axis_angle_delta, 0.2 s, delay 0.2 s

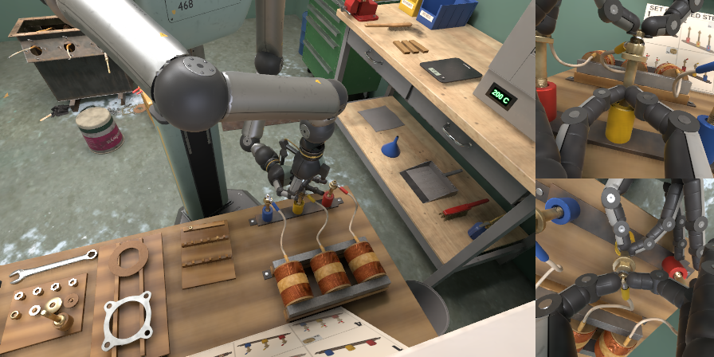R 435 47 123, -4 0 -100, -14 99 1, 4, tips 0 -13 129, 23 84 143, 0 9 131, -23 78 145. L 419 55 64, 94 -28 19, -30 -95 10, 0, tips 0 8 144, 23 -95 136, 0 -5 147, -23 -93 137. Base. Camera 728 -372 762, -46 44 -77, 67 74 3

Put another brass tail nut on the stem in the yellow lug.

right position: 0.2 0.0 0.3; rotation: 0.97 0.16 -0.20 0.2; gripper: 0.2; thumb: 0.0 -0.1 0.0; index: 0.0 0.1 0.0; middle: 0.0 0.1 0.0; ring: 0.0 0.0 0.0
left position: 0.8 -0.3 0.1; rotation: -0.78 0.59 -0.20 0.1; gripper: 0.0; thumb: 0.0 -0.5 -0.1; index: 0.0 -0.2 -0.1; middle: 0.0 1.2 -0.5; ring: 0.0 0.1 0.1
base: 0.0 0.0 0.0
